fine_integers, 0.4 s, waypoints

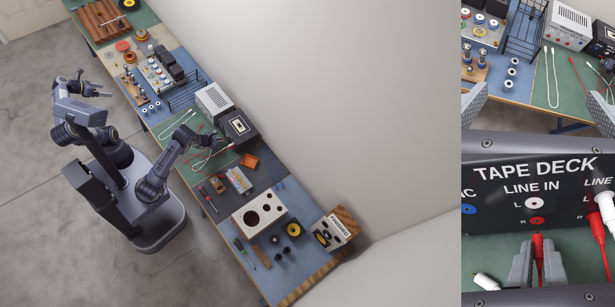R 598 -160 46, 72 -13 -68, -18 -98 0, 11. L 209 358 388, 76 -24 -61, -5 -95 31, 110. Base. Camera -70 -846 1779, 34 30 -89, 72 -69 4
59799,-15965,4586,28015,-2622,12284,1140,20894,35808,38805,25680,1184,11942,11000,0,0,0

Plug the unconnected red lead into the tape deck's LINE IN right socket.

60720,-16173,4634,28017,-2619,12282,32,20834,35824,38810,25676,1181,11955,11000,-2,6,0
